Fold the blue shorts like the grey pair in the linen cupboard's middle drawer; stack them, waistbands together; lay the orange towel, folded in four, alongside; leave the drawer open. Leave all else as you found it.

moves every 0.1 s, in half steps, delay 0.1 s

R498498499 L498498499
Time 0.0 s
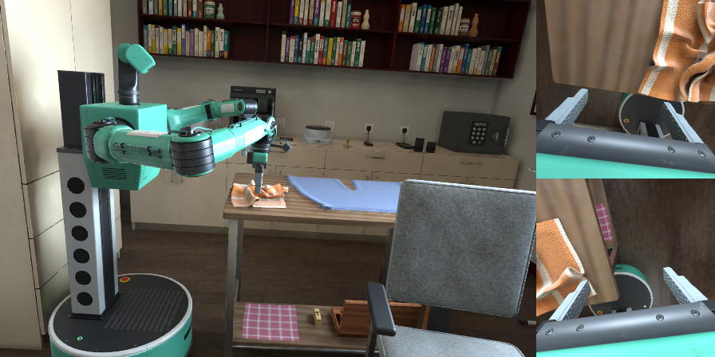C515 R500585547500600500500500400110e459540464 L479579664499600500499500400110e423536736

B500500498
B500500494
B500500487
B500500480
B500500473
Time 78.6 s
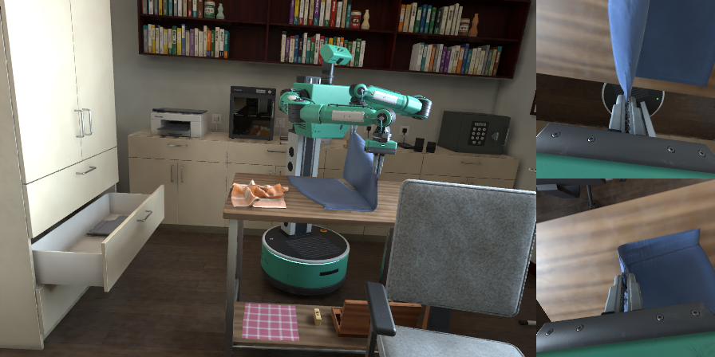C515 R616576591500600500400500501005e538523643 L612552698500600500400500501004e700514720

R535496505500498500500 L534498506 B493485498
R537496506 L536498507 B493486498
R537496506 L534498506 B493486498
R534498506 L533498505 B494486499
R533498505 L531498504e523498523 B494487499
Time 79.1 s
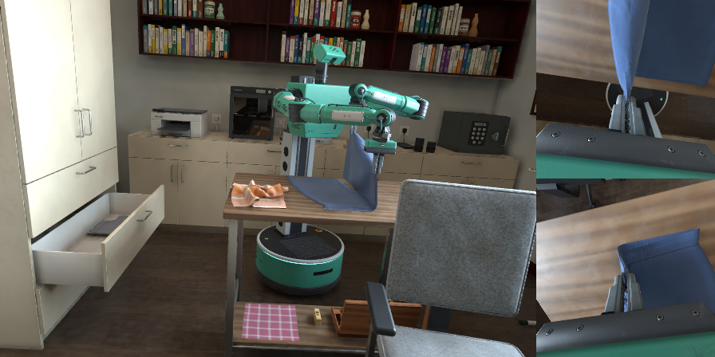C515 R616575591500600500400500501005e538522644 L612552698500600500400500501004e699515725

R531498504 L529498503 B494488499
R530496506 L528498505500498500500 B494488498
R527496506 L524498507 B495488499
R525498505 L524498504 B495489499
R522498503 L522498503 B496490499
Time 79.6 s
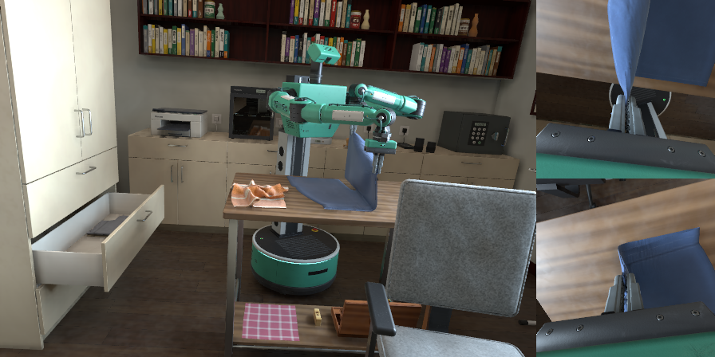C515 R616575591500600500400500501005e540522646 L612552698500600500400500501004e697515730

R522498503 L521498505 B496491499
R521498505500498500500 L518498505 B496492499
R518498505 L517498504 B496493499
R514496505 L515498503 B497494499
R512498503 L512498503 B498494499
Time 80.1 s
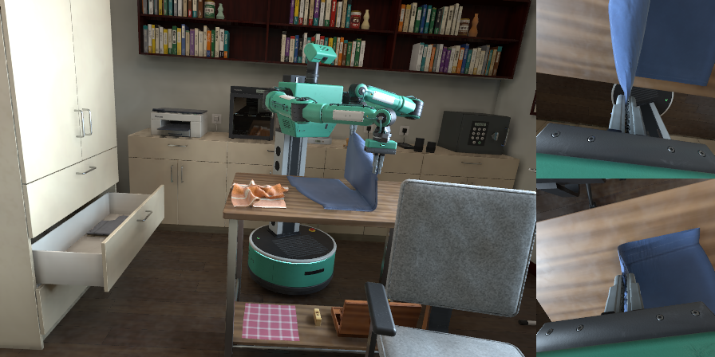C515 R616575591500600501400500501005e542522648 L612552698500600500400500501004e696515733

R509498504 L511498502 B498495499
R508498503 L508498503 B498496500
R505498503 L505498503 B498497500
L504498505
hold
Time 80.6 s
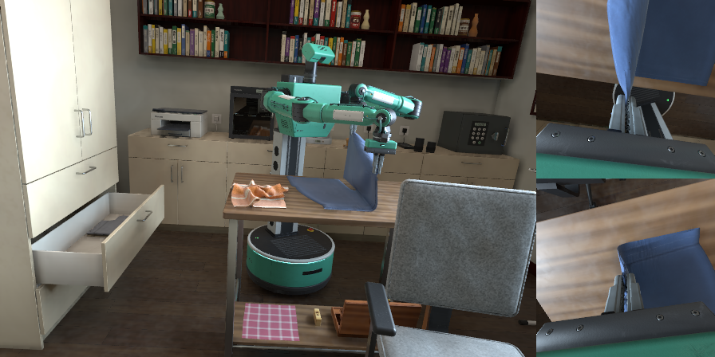C515 R616575591500600500400500501005e543521650 L612552698500600500400500501004e695516735

hold
hold
hold
hold
hold
hold
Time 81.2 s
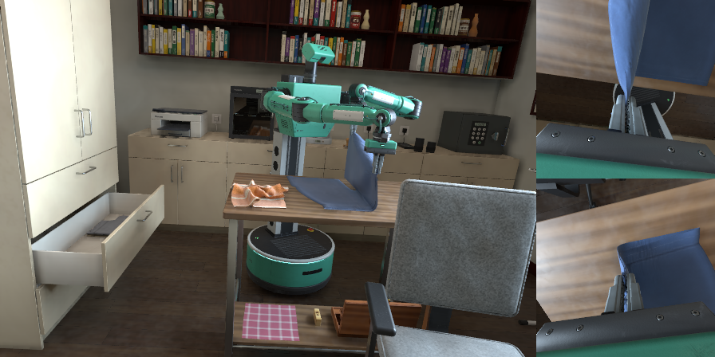C515 R616576591500600500400500501005e542521650 L613553698500600500400500501004e695516735

hold
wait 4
R491498503 L484498502e491482492
R482498502 L468500498e483468482
R472500498 L450500495e471474468
R466500496 L440502496
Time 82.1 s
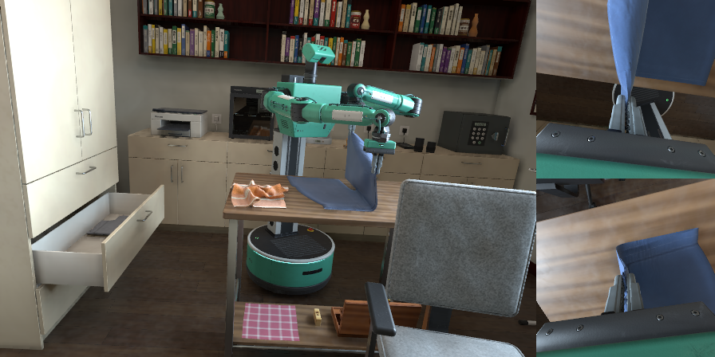C515 R614576591500600500400500501005e540522649 L610553698500600500400500501004e693512733

R465504498 L438506495500498500500
R467504499 L438508495
R468504500 L438510499
R470504502 L441510501
R469506503 L441514501
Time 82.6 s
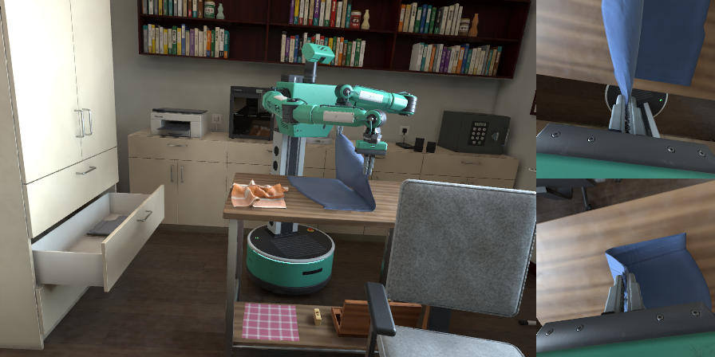C515 R606577590500600500400500501006e530524646 L593555696500600500400500500004e681511722

R470510502 L441518501
R472512503 L441522501
R472512503 L444524501
R470514502 L446526502
R472516503 L448528501
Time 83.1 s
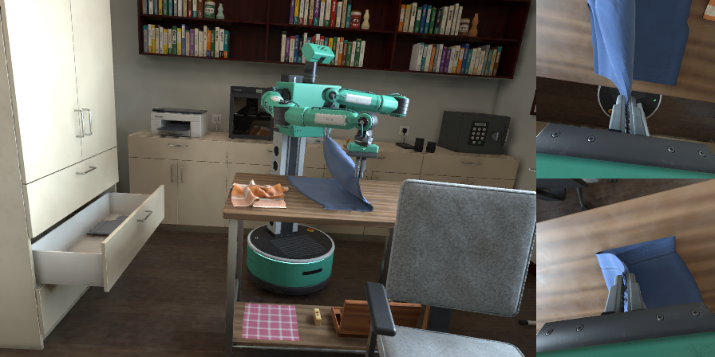C515 R598581590500600500400500501006e521526644 L578561696501600500400501501004e668513712

R470520502499500502500 L450534503
R470522502 L453538502
R470522502e476508500 L454540500
R472522503 L456540501
R472522503 L458540501
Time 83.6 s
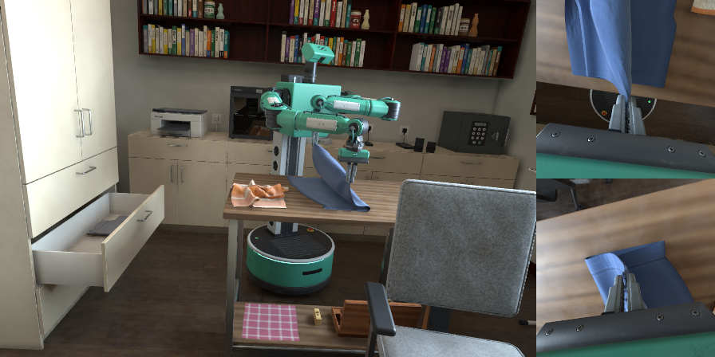C515 R589587590500600500400500501006e513529644 L564570696500600500400500501004e655518706

R473526504 L460544502
R474526502 L463546501
R477526502 L464546503
R477528502 L467548502e469544496
R479528503 L467550502
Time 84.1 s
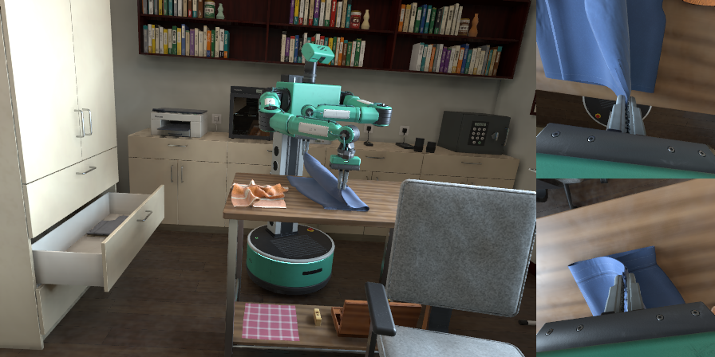C515 R582594589500600500400500501006e506533644 L553583695501600500400501501004e645526703

R482530502 L472552503
R484530502 L474550502
R487528501 L482548502
R492524502 L484544502
R493520503 L491536503
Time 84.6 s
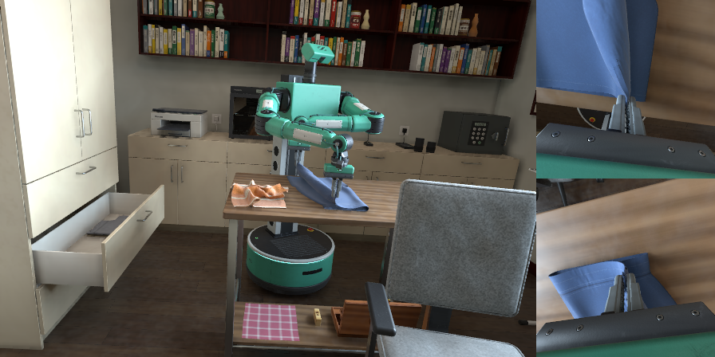C515 R577603589500600500400500501006e503537645 L545597695500600500400500501004e637535702

R496514502 L493524503
L498512503
R501500503
L501498503
hold
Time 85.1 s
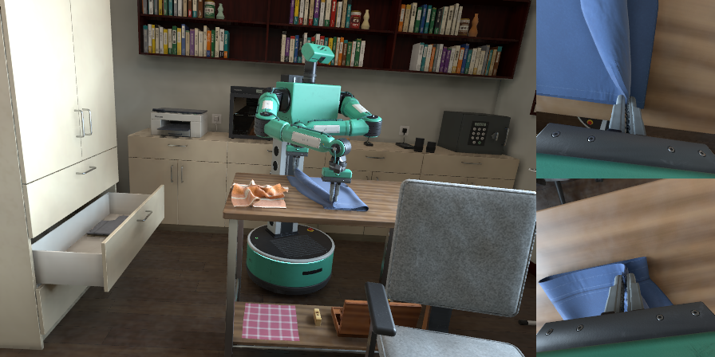C515 R576607589500600500400500501006e502539645 L544603695500600500400500501004e635539703

R501496503
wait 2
R501500503499500494500 L498502503
R501502503500500486500 L495506504
R498506503500500478500e465508505 L491512503
R498508503499500473500 L486516503
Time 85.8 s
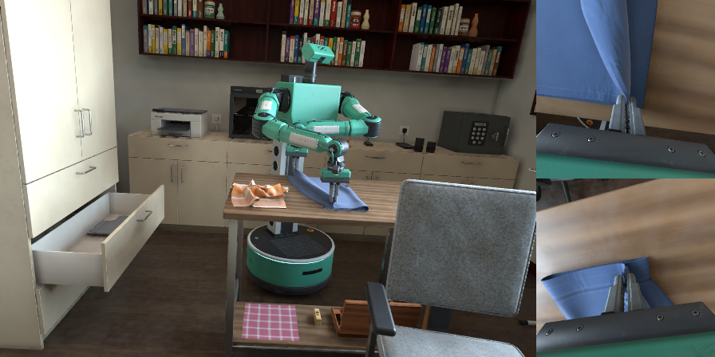C515 R576607589506600500400506501006e500540646 L543605695500600500400500501004e635539703

R498508503500500468500 L485520504
R498508503500500468500 L487520505
R498508503498500470500 L488516504
R498506503498500474500 L488514504
R499504504500500478500 L491512503
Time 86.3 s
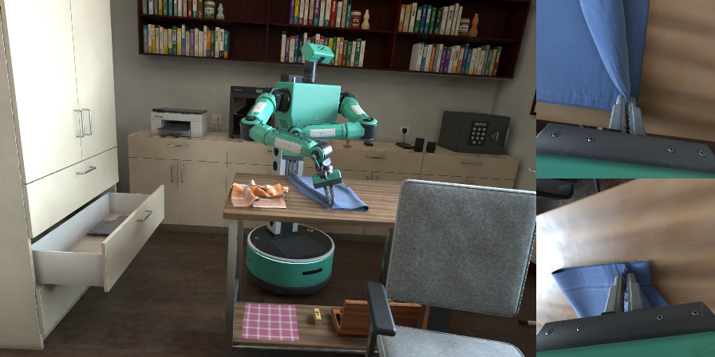C515 R575610590533594500406533501006e486545649 L539610695500600500400500501004e631542703

R501502503501500484500 L492508504
L497504505
R502500501499500497500
L501502503
hold
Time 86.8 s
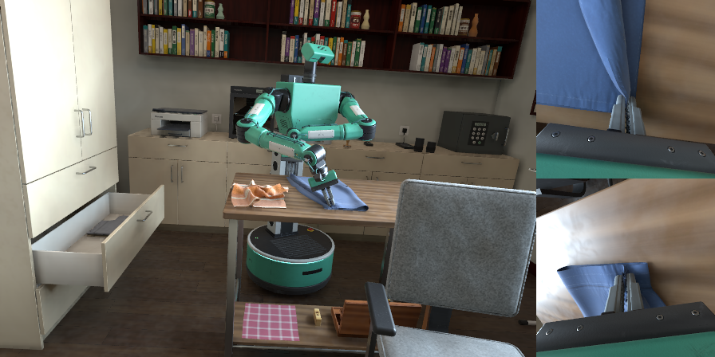C515 R575611590542591500409542501006e482548651 L538611696500600500400500501004e629544703

R501498503500500500513 L501502503500500500513
R499494502
R498492503
R498492503 L502496501499500502497
L501496503
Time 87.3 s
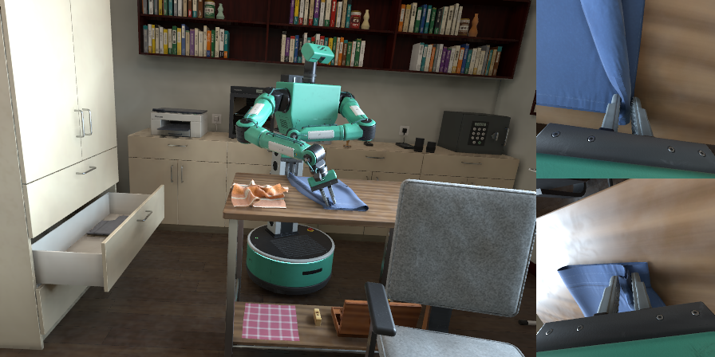C515 R575610590542591500409542501019e482548651 L538612696500600500400500501016e629544703

hold
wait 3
L502498501500500500503
hold
R501498503
L501498503500500500497
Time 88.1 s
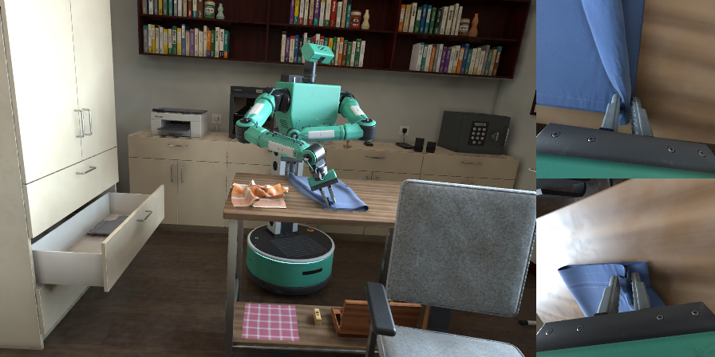C515 R575610590542591500409542501019e481548651 L538612696500600500400500501017e629544703

hold
R501498503
hold
hold
hold
R488498504 L491500503
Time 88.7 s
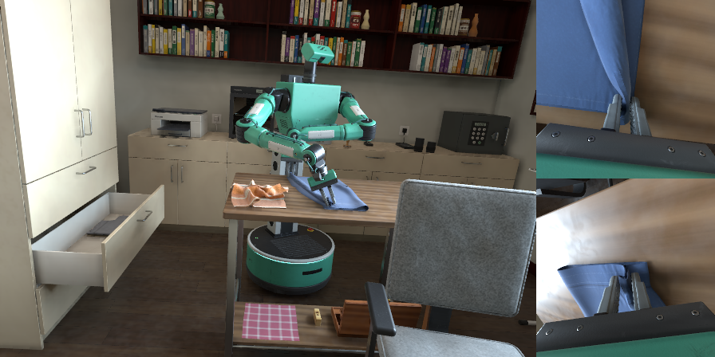C515 R574610590542591500409542501019e481548651 L538612696500600500400500501014e629544703

R473498504 L479498503500500500503e481496497
R460496502 L470498502
R456496501 L467496502
R460496502 L471496504500500500497
R467494502500500500504 L476496503500500500505
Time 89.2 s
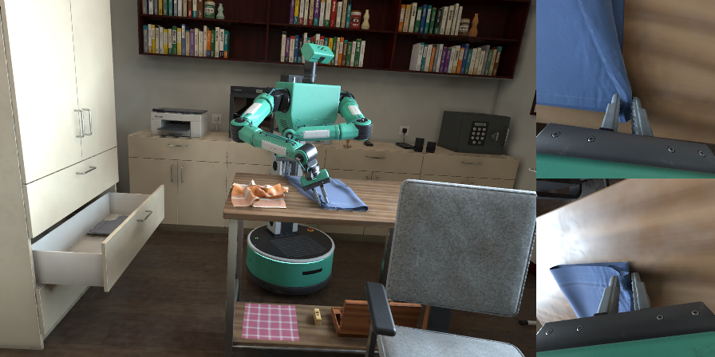C515 R566610590542591500409542501019e475548653 L531612696500600500400500501017e623544702

R476490503 L482492502
R483484503500500500508 L489484502499500502506
R488472504 L493474503
R491464503 L496468502
R496466502e495482497 L496470502
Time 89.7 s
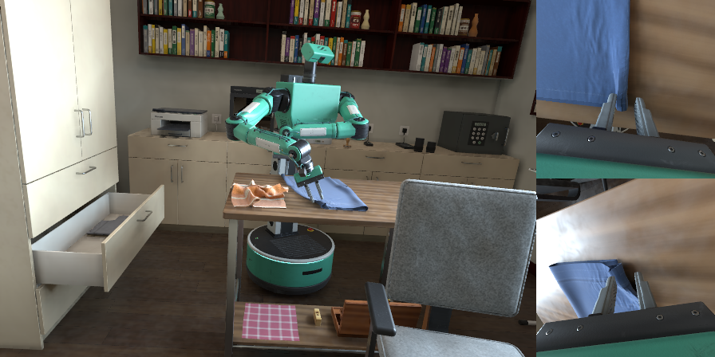C515 R560606590542591500409542501028e470546654 L527608696500600500400500501028e620543702

R499472502 L498476503
hold
R501494503500500500503 L502496501500500500503
hold
L501498503
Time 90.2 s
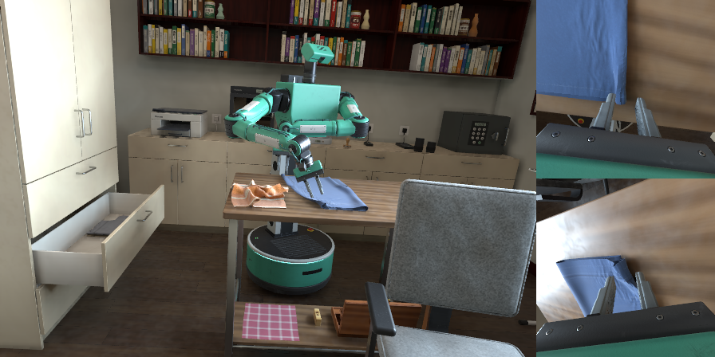C515 R560602590542591500409542501031e468543654 L527604696500600500400500501031e619541702

hold
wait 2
R505488503497492501500 L514484500
R508478506494482501500 L530468498
R512468508492474502500 L547454495
R513464509491468503500 L558450493e554468498
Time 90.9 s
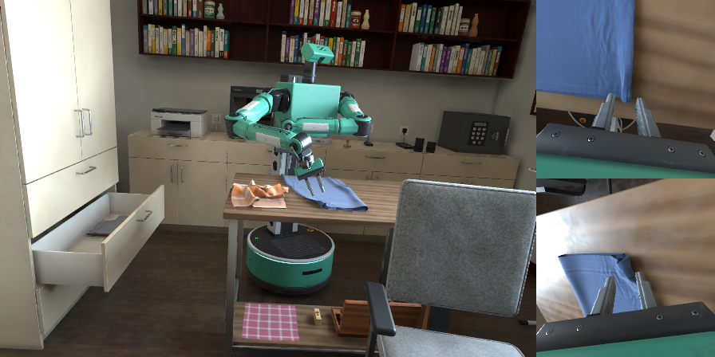C515 R561599590542591501410542492031e469542653 L531599695500600500400500501031e622539701

R518472510491464503500 L564460490500502500500
R519484511490464501500 L566478489500506500500
R521492512490466501500 L568490485497514501500
R521496512491466503503 L569496484497520501503
R522498515491464503500 L572498483497524501500
